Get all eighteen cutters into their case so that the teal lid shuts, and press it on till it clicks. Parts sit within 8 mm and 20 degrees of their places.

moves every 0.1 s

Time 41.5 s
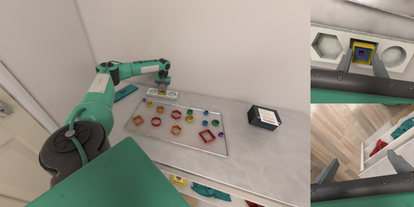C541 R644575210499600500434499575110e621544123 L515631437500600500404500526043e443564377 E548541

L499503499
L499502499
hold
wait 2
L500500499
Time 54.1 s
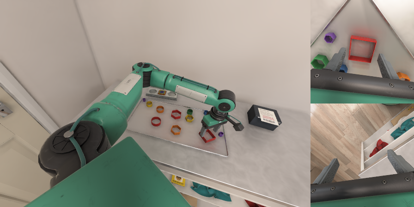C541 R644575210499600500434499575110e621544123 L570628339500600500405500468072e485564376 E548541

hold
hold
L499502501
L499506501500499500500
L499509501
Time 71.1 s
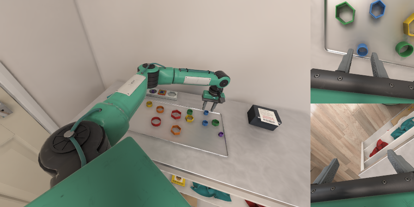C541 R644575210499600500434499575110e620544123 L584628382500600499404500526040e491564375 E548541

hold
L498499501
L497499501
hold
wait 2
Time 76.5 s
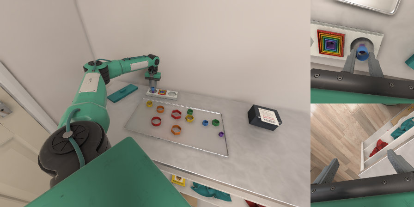C541 R644574210499600500434499575110e621544123 L497625442500600500404500526027e432561375 E548541

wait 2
L499500499
L499502499
L499504500
L500504500
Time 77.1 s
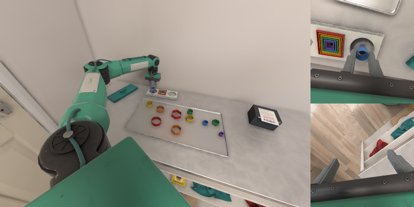C541 R644574210499600500434499575110e621544123 L497627442500600500404500526027e432562375 E548541

L500504499
L499504499
L499504499
L499504499
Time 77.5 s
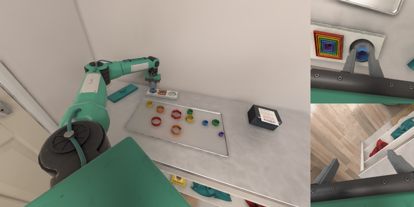C541 R644574210499600500434499575110e621544123 L497629442500600500404500526027e433562375 E548541

L500504499
L500504499
L500504499
L499504499
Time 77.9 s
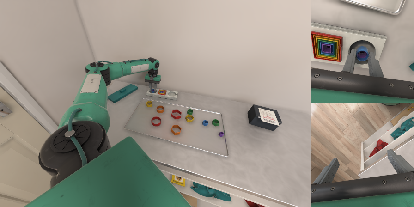C541 R644574210499600500434499575110e621544123 L497631442500600500404500526027e433563375 E548541

L499503499
hold
hold
L500499499500500500510
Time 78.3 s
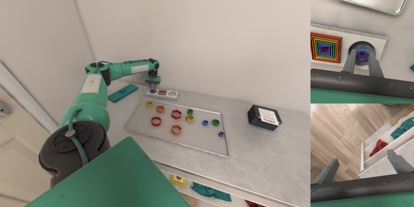C541 R644574210499600500434499575110e621544123 L497632442500600500404500526027e433563375 E548541

L500499499500500500505
hold
hold
hold
hold
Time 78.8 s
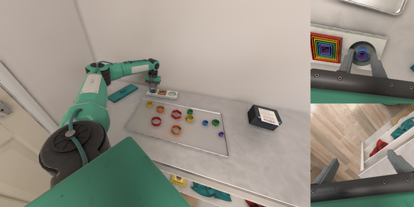C541 R644574210499600500434499575110e621544123 L497632442500600500404500526032e433563375 E548541

L500498500
L500491500
L500483498
L508480490
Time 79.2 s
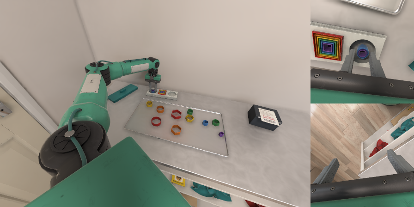C541 R644574210499600500434499575110e621544123 L497629442500600500404500526032e433563375 E548541

L519482481500500500516
L529487472
L536493465e507495502
L539497462
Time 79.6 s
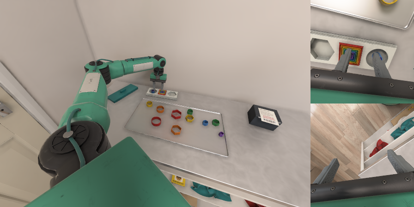C541 R644575210499600500434499575110e621544123 L509624431500600500404500526048e434561375 E548541

L539499462
L539500463
L539499463
L539499462e523498505
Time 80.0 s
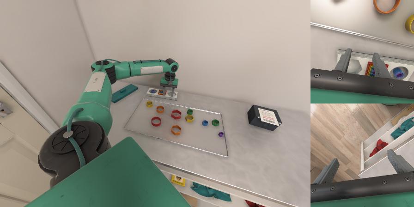C541 R644575210499600500434499575110e621544123 L526624414500600500404500526048e441562377 E548541

L538499462
L538499462
L539499463
L537500465
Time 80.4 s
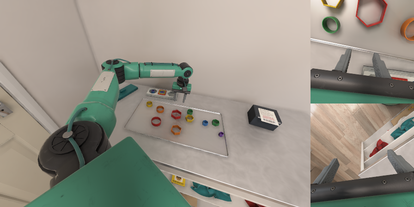C541 R644575210499600500434499575110e621544123 L544624398500600500404500526048e452561379 E548541

L534501467e531499502
L528503472
L522505478
L513507486
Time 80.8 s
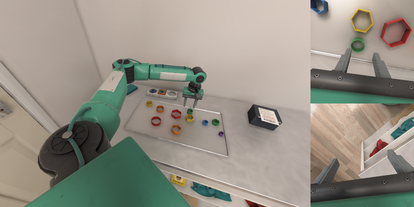C541 R644574210499600500434499575110e621544123 L556625385500600500404500526048e463561379 E548541

L505508494
L501505498
hold
hold
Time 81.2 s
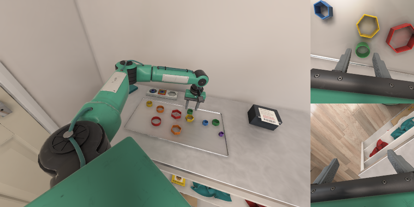C541 R644574210499600500434499575110e621544123 L558627384500600499404500526048e465562379 E548541

hold
hold
L498500500
L498500501
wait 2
